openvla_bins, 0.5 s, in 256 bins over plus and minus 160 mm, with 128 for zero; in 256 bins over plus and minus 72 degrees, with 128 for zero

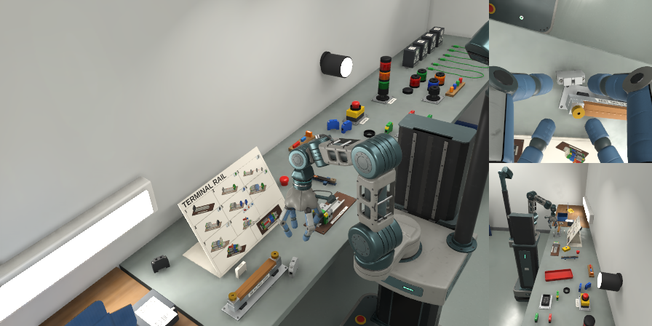R 183 220 1509, 1 92 39, -94 14 -31, 60, tips 0 -40 157, 39 0 157, 0 39 157, -40 0 157. Base. Camera 2015, -9 -82 -56

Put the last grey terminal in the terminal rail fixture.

117 173 153 128 128 128 78 128 131 128 123 128 127 128 122 127 134 128 127 128 128 128
